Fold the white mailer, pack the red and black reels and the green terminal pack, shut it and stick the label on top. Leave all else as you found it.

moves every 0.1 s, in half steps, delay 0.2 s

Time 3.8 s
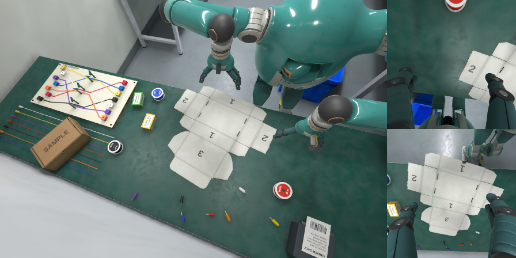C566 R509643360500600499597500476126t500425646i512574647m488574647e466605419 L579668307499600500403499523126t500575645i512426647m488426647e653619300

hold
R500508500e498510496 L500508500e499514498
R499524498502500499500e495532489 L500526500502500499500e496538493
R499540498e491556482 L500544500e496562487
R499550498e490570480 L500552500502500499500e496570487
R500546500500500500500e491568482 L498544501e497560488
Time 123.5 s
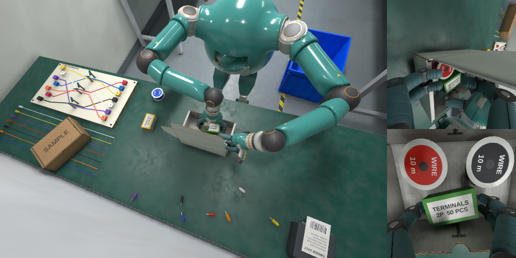C566 R498699335495599489406499535100t500441645i512558647m488558646e438630380 L508680311434571525434429525030t500525630i512477630m488477630e612644333

R494444496t500500501m500500501 L548500517501500497500t500534514i500463515m500462515
R491428500501500502500t500506500i500496500m500496500 L551504531498500492500t500535510i500464510m500463510
R485426501t500514500i500488500m500489500 L538502542496500487500i500476502m500475502e538470519
R480426501500500500500i500488500 L526486543491500482500t500505501i500498500m500498500
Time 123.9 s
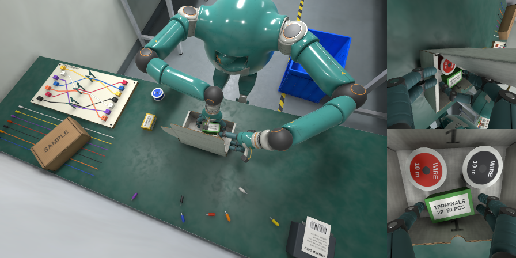C566 R497691334493599489407498535101t500439645i512558647m488557647e438625381 L516680313435572524433431525087t500552643i512449646m488448647e620642336

R468432507499500498500t500509500i500488497m500489497 L514482538489500478500t500492501i500507500m500507500
R460438513499500494500t500505500i500488491m500489491 L505484529486498476500t500490501m500509500
R451448517498500487500t500504500i500487486m500488487 L498484519484498477500
R443458521497500481500t500506496i500488487m500488487e432490557 L494484516484498477500t500497500i500502500
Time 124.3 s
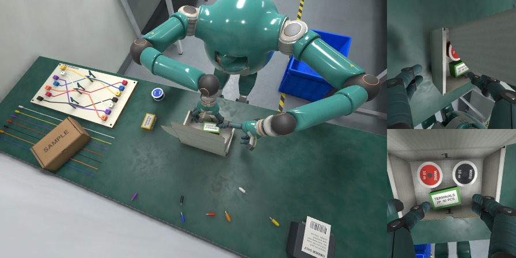C566 R491676335494599489406499535075t500452645i512544645m488544645e433618386 L521677321445582518424442530106t500563645i512440647m488439647e622634338

R441476524497498475500t500508492i500489492m500489492 L494484514486498476500
R440488527495498471500t500509488i500490497m500490496 L491486513486500476500
R438498524494498470500t500511487i500497499 L486486513484500477500
R435502516494498470500t500509491i500496499m500495499 L483486515483498475500
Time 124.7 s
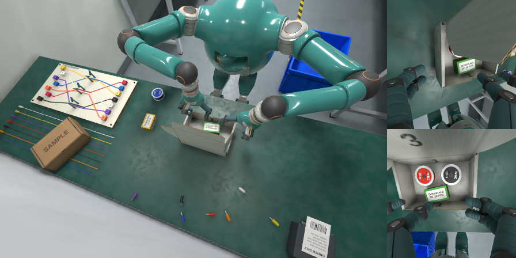C566 R480668340510599486407514534052t500460640i512529631m488529632e417619400 L520674325461592507415460534098t500558646i512443647m488443647e615629335

R436506509494498470500t500508496 L470486517486498476500
R436510505494498470500t500506499 L458488518489498477500
R436516496495498471500t500505500 L448492521489498478500e411472490
R437518489496500473500t500498501i500498500m500498500 L441494520491498482500e407470496
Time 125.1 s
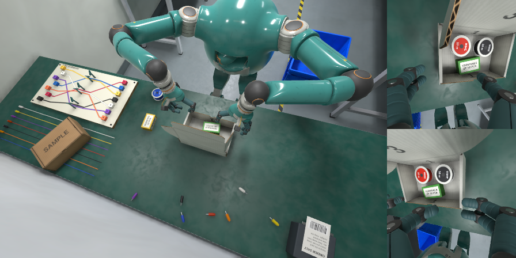C566 R466668343532593481412537531035t500471629i512524630m488523631e404626417 L516672328478597496409480537098t500558645i512443647m488443647e601623332

R441522484495500476500t500502500i500499500m500499500 L439494521494498483500e409480500
R443524479496498478500m500501500 L439498521495498485500e409486505
R444526476496498478500m500501500 L447516519496498487500
R445522474494498478500 L459534516495498489500
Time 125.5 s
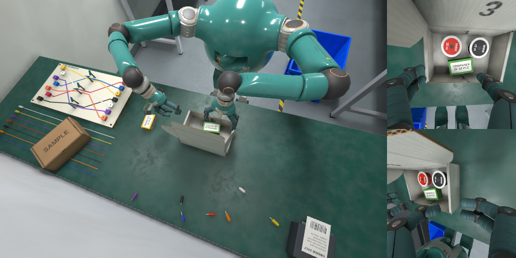C566 R453672341549584478421554529032t500473630i512523630m488522631e400632424 L504670332492599490407496536098t500558645i512443647m488443647e581619332

R447524473495500480500 L478552511
R451524468497500481500 L494560505
R462522458498500487500e511522468 L502564504
R476518447499500494500e520514450 L502564504
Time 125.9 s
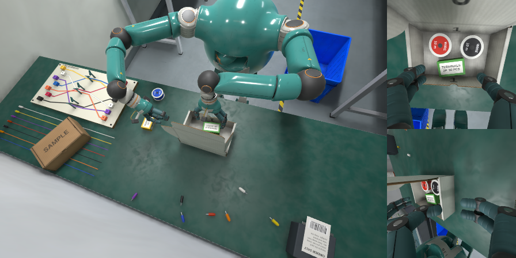C566 R441677335562575476430567526030t500475629i512523630m488523631e400639423 L496678335498599488406503535098t500558645i512443647m488443647e572622332

R493516441498500496500 L502564504
R512518443 L502562504
R531514454 L502550504
R543512470 L504536503
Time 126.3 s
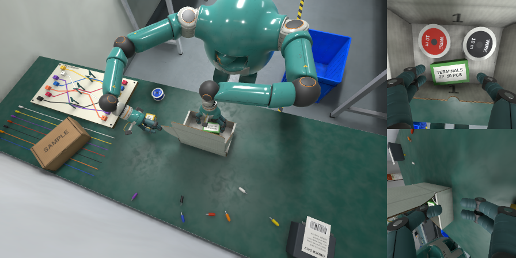C566 R437681324566571475434571525030t500475629i512523630m488523631e405642411 L497692336498599488406502535098t500558645i512443647m488443647e572629331

R540506500 L501528502
R527500529 L500522500
R516498541 L500518500
R516498541 L502518499
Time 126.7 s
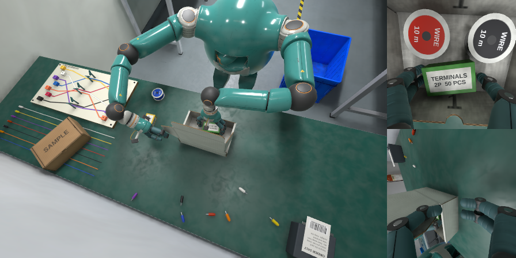C566 R446683320566571475434570525030t500476629i512523630m488523631e405643410 L497699336497599488406501535097t500557645i512443647m488443647e572632330

R526494539 Lt500502500
R539492534
R552490524 Lt500503501
R559490511
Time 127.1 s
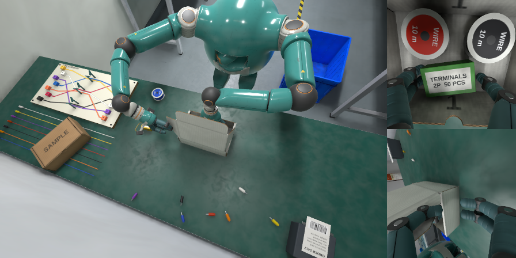C566 R450682329565571475434570526028t500477629i512523630m488523631e402641418 L497699336496599488406501535097t500557645i512443647m488442646e572632330

R562494494t500498501 Lm500501501
R559498480e516496465 Lt500504500
R547500468t500497501e519496462 Lt500504500
R533500464
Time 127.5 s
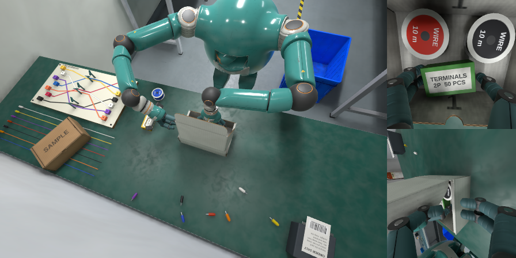C566 R462680330566571475434571525029t500477629i512523630m488523631e403641415 L497699336496599488406501535097t500557646i512443647m488443646e572632330

R518502473t500498501 Lt500505500
R507500483 L500518500
R502500490
hold
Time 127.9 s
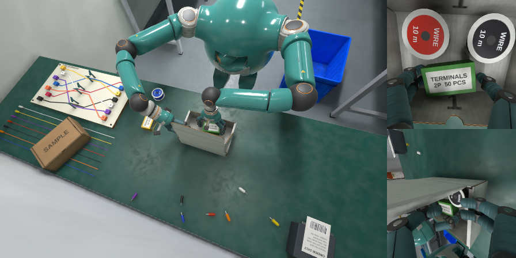C566 R468680324566571475434571525030t500475630i512523630m488523631e406641409 L497699336496599488406501535097t500557646i512443647m488443647e572632330

hold
Lt500506500
R497502504 L500514500t500506499
R480502528 L500498500
R462496554501500502500 L499476498
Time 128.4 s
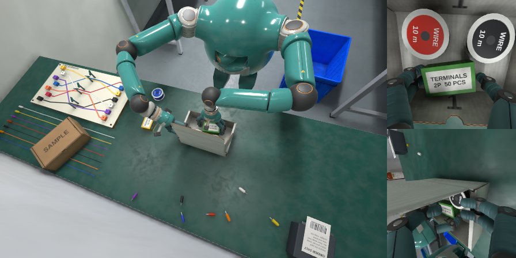C566 R468680324566571475434571525030t500475630i512523630m488523631e406641409 L497699336496599488406501535097t500557646i512443647m488443647e572632330

R452470575499500507500 L498442496t500501500
R451442577498500514500 L498422496t500493500i500504500m500503500
R442420541496500524500t500501500 L500418496t500485501i500512500m500511500e501452511
R435406494496500529500 L502422495501500502500t500486500i500512500
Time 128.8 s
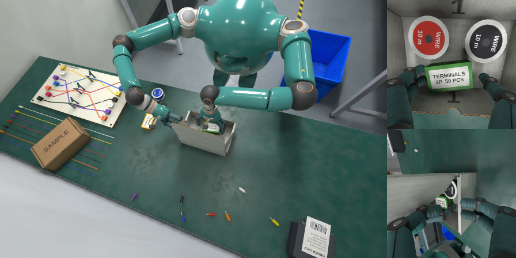C566 R460676336563573474431568525031t500475630i512523630m488523631e400635424 L497691336498599488406502535102t500562645i512443647m488443647e572627331

R446400444497502530500 L513440489501504515500i500512497m500511498
R467404414497502530500 L527464487500506527500t500495500i500512490m500511491
R486400398495504531500 L535482485501508533500t500496499i500513485m500512487
R502406399493504532500 L536496487501508535500t500494496i500511487m500512486
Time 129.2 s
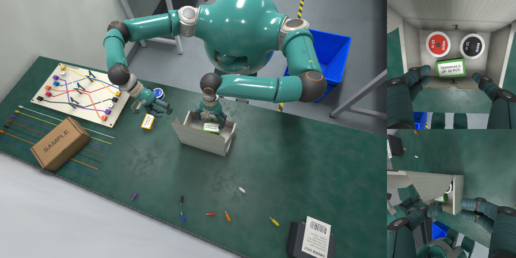C566 R448656333547583471419554524030t500476630i512523630m488523631e405625416 L498676334490599488407495536075t500548645i512457645m488455646e581621331

R549436414497504530500e588444410 L535502490500508536500t500492492i500510493m500511491
R602466430500504527500e594450419 L535504490500508536500t500491488i500509497m500511495
R629484441498506523500 L537506489501510535500t500489487i500504499
R636488447498506519500 L536506487501510535500t500491491i500505499
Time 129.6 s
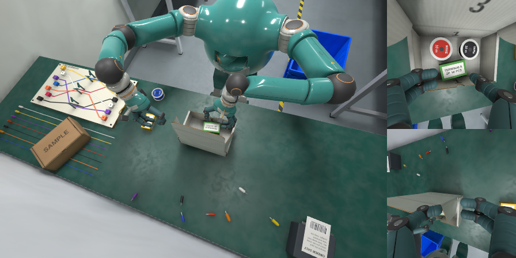C566 R453640313528591469410536525030t500476630i512523630m488523631e423614396 L505675332464593489414472542052t500540640i512471631m488471631e603627332

R635500457500502513500 L532510489501508535500t500492496m500502500
R634506468499500507500 L531516490501508533500t500494499
R610510480 L523526493500506522500t500495500i500501500
R582508491 L512534497499502512500t500502501i500502500m500502500e527512514
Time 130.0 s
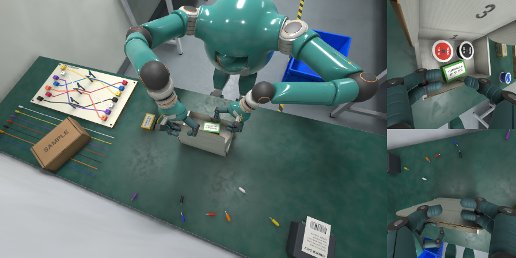C566 R482638303516594468407525527030t500476630i512523630m488523631e444609383 L512676329441580493427451547035t500529629i512476630m488477630e623633338

R564502522 L502532499t500498500i500500501m500500501
R559498553 L498526501m500500501
R548506576 L499520503i500499500
R532518580 L497518504m500495503
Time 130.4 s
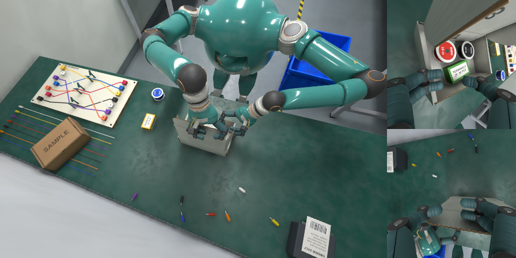C566 R500639304515593468407525528030t500476630i512523630m488523631e449608381 L514681328434575493432445549031t500527630i512477631m488480629e627635340

R517526567e463494520 Lm500494504
R506528548 Lm500492505
R494530534 Lm500491505
R486536527 Lm500490506
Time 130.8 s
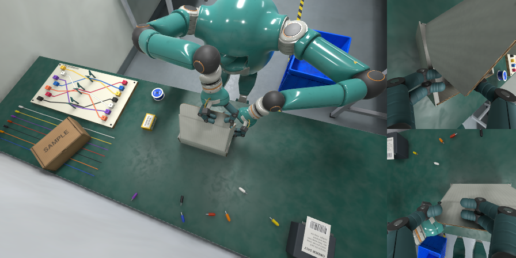C566 R506643319515593467407525527030t500476630i512523630m488522630e442607386 L514682328435576493432446549028t500524629i512477631m488482627e627635340

R478540524 Lm500489506
R474542524m500507504 Lm500487506
R477548531m500509504 Lm500486507
R481554538m500510505 Lm500485507
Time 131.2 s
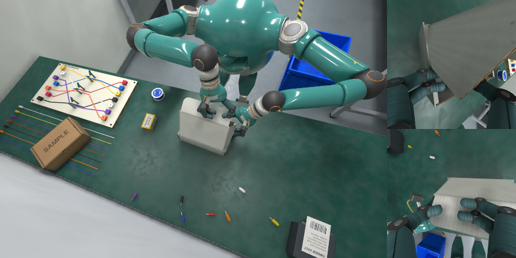C566 R504649325515593467407525527027t500476630i512523630m488516627e435609388 L514682328435576493432446549028t500524629i512477630m488482628e627635340

R485554529t500500499m500511505 Lm500485507
R487550515i500503502 Lm500484507
R487540500i500505503m500501500
R487524495t500496500i500510503m500500498 Lm500484506
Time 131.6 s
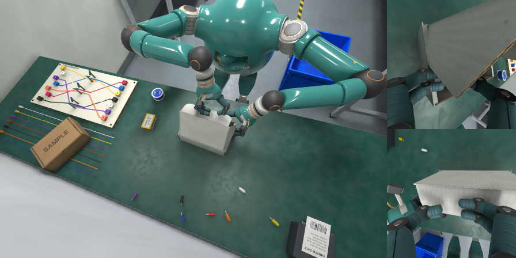C566 R501658332515593467407524527029t500476630i512519628m488526632e429613391 L514681328435575492432446549029t500524629i512477630m488480629e627635340

R485510519505500491500t500492501i500515503m500504498 Lm500483506
R478500546507498483500i500516503m500504499 L500516500
R444496554506496471500t500495500e415524577 L496492502503498496500m500482507
R407494547506496462500i500501500e394538612 L495468503502496495500t500504500i500496500m500478506
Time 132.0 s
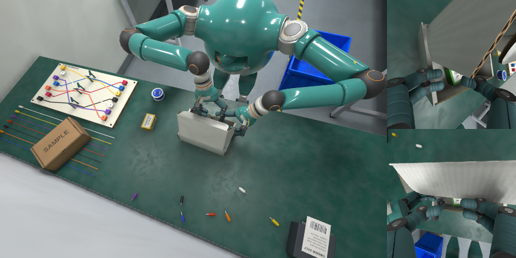C566 R498661336518593469408527528040t500471630i512529631m488528631e423615395 L514681328435576493432446549029t500524629i512477630m488480630e626635340

R384496541508496456500i500497499e403544625 L504452505505500502500t500508501i500492500m500478502
R381496534508496456500t500502500i500494499m500499500 L529448506514504506500m500495497
R389496523508500456500t500500501i500497500m500498500 L559454489528504511500m500507495
R401502511512506456500t500502500i500497500 L575462472537504513500t500502500m500512496
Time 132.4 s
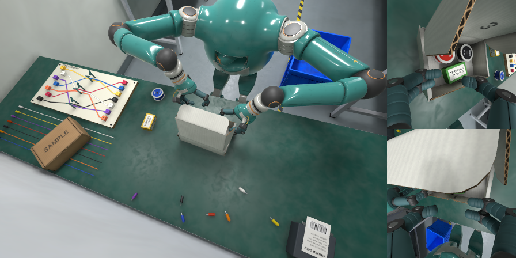C566 R478660346545586474418551527047t500468629i512533631m488531631e403624421 L515674329436577495431445547047t500529630i512472631m488457636e628631342

R427508487521516461500t500501500m500499500 L573468458541500516500
R452512466527524464500 L558470454539496516500
R473514453532528469500 L529472455537488517500
R478514451534530470500 L501472457536478518500
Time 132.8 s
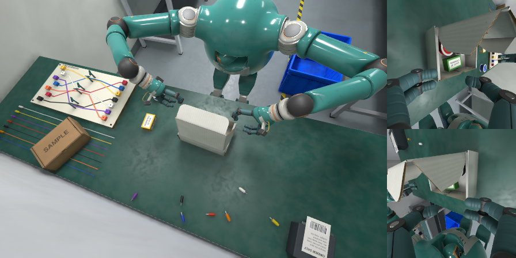C566 R460660347567571477440569539043t500470630i512530631m488529631e399630430 L530666323429568515438428531047t500532630i512469631m488467631e638632349

R481514452534530470500 L484474459533474517500
R479514452532530471500e507516470 L478474460532472516500
R479514452532532471500 L478474460532470516500e489500492
R482512453531530472500 L479474461529470515500e493498495
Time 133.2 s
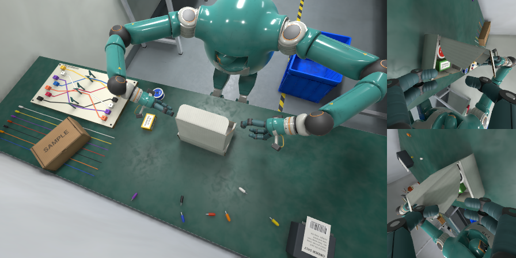C566 R455663336577559478468567567042t500470630i512530631m488529631e400635422 L529659314418554519446416501047t500532630i512469631m488468631e637635347

R486512462524524477500 L482476469522476514500
R489510472519518484500 L487486478516484510500
R493504486509510491500 L492492488509492505500
R498502496503504496500
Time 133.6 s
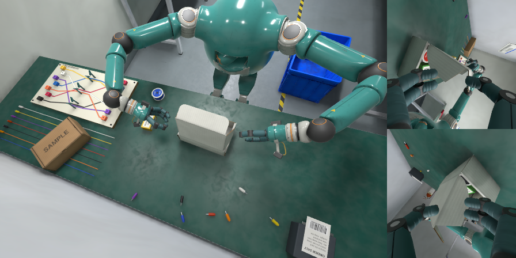C566 R451665327583549473495555583042t500470630i512530631m488529631e402638417 L525653306410542512457414475047t500532630i512469631m488468631e636635346

hold
hold
R528500502500506500500 L466502512500504500500
R555500504500510500500 L432502524500510500500
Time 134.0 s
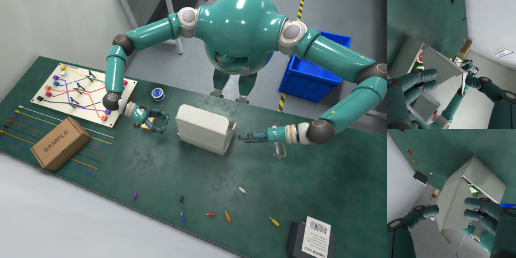C566 R451666326584547472499553585042t500470630i512530631m488529631e402639417 L524653305409541511458414471047t500532630i512469631m488468631e636635346

R563502496 L425504530
R556500488 L442506526498502501500
R545500496498500501500 L466512526496500502500m500501500
R534502510496500502500i500499499 L487518529493500504500
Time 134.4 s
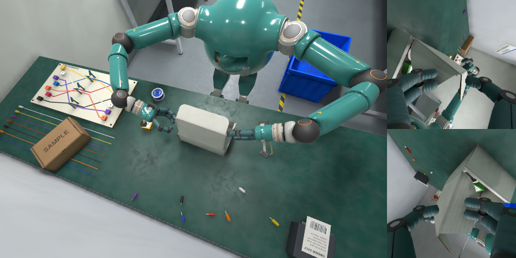C566 R461666325582547468503553585042t500470630i512530631m488529631e402638417 L512653310410541515457414473047t500532630i512469631m488469631e628637340

R522504523493502504500 L503520534486500507500
R517508530489502505500 L510522539479500508500t500501501
R513510531487500504500 L514526542476500510500t500498500i500502499m500502499
R513512531487500504500 L515530544476502510500t500495500i500504499m500504499
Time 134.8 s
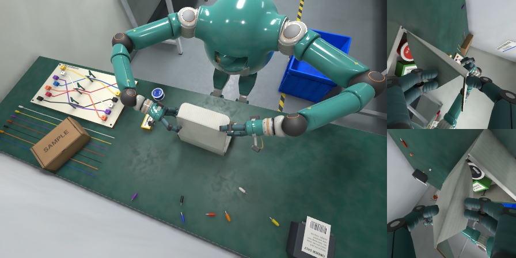C566 R468666328581547465502556583042t500470630i512529630m488529631e401638421 L510657316408538512460410480047t500533630i512469631m488469631e632638343

R513516531487500506500 L517532543476502510500
R514520533487500506500 L515536539474502510500
R513524531487500504500 L515538535476500510500t500497500i500501500m500501500
R510524526488498503500m500499499 L514536529479500508500t500499500i500499500m500499500
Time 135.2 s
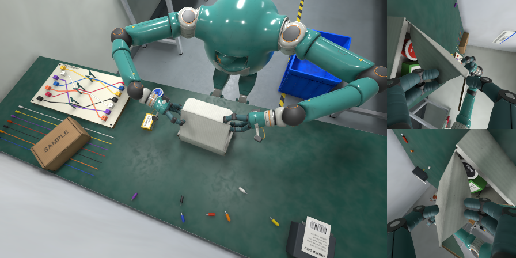C566 R471669335579547461500564577042t500470630i512529630m488529631e398637428 L514662325406532505467406497044t500532630i512472630m488472630e640640349

R505514515 L508522516487500504500
R501504506498500501500 L503510505t500500499i500498500
Lt500501500i500498501
Lm500499501
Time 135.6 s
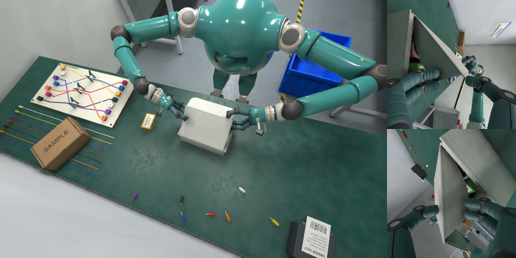C566 R473673339578546458498569572042t500470630i512529630m488529630e397638432 L516668330404528501472404509044t500532630i512472630m488471630e643642352

Lt500499500
R497502499502488504500t500497500i500503500m500504501 L510496497t500499500
R492504502504462507500e512508456 L531490491500502500500t500500501i500498501m500498501
R485504501493442521500t500495503i500507505m500508505 L547482495498506492500t500501501i500497502m500496502
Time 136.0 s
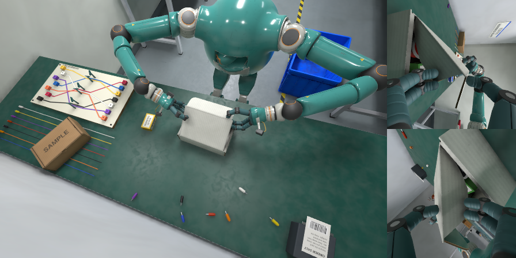C566 R472673340578547459497569572042t500470630i512529630m488529630e397638431 L516668330404528501472404509046t500534630i512470631m488471630e643642352

R478506495467434543500t500495505m500508506 L543474515494514478500i500496502m500496502
R471506492446438558500t500494507i500507509m500511511 L528470535493522468500t500501501i500497502m500497502
R471502490429444559500t500492508i500504507m500505507 L513472545493526463500t500501501
R472500485421450552500t500497505i500505507m500503506 L502478546492524461500
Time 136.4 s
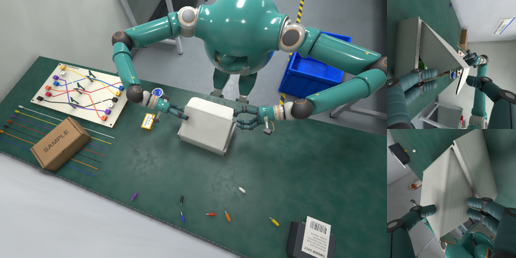C566 R469674340577562484453572551057t500462633i512536635m488537635e401638420 L524664332408538507463408515050t500534631i512467632m488467632e647634357

R477498480416454543500t500497507i500503507m500503506e488488530 L492480548491524460500
R482500477418456529500t500504502i500504506m500502505 L477482549490520461500t500499499e441488448
R489502477427456514500t500500503i500508504m500506504 L454488551487514464500t500496498i500502500m500502500
R494504474439456499500t500505500i500504501m500502501 L429494550484508468500t500497497i500503497m500503497
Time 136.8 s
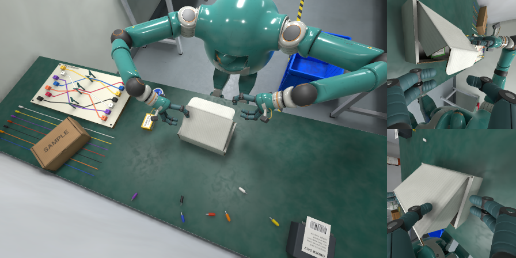C566 R463674336560573467421559488072t500454642i512542644m488544644e400636424 L525660342425563519442423528052t500535632i512466633m488466633e638631349

R499510476456458488500t500496502i500509500m500508500 L412504547484502472500t500499500i500501500m500501500
R502512477471460481500t500499501i500504500m500503500 L403508543484498477500t500498500i500502500m500502500
R506514477482462477500t500491502i500511500m500510500 L402510541487496482500t500495499i500504500m500504500
R510518480492464475500t500495502i500502500m500502500 L404512540489498487500t500494498i500505499m500505499e363472475
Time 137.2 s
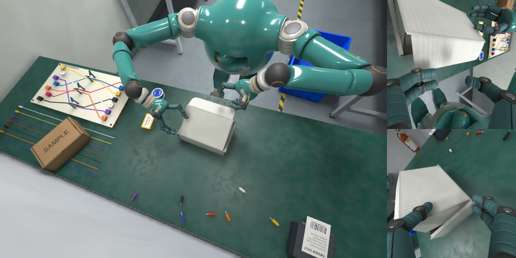C566 R462674330572557462433547443078t500454644i512550646m488550647e400647423 L510660353443581514428442539047t500532630i512468632m488468632e612627334

R514520482501468475500t500486502i500509500m500510500 L405516542492498493500t500494497i500507496m500507496e376478487
R516518488506472475500t500487501i500508500m500508500 L410516539494498496500t500502500i500500498m500500498e389486496
R516516492509478478500t500484500m500508500 L422516531495500498500e410492502
R514512497511484481500t500488499 L443516521496500500500m500497501
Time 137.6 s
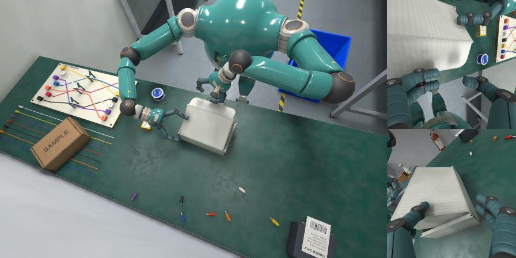C566 R464678327589542481459554426096t500444646i512557647m488557647e407658411 L489663362450587507423452542035t500526628i512474630m488474630e584623331

R511508499512488483500t500491499 L471518505i500498501
R507508501511494486500t500500499 L491524495
Rt500505500 L497530490
R500502500500500500500 L497532490
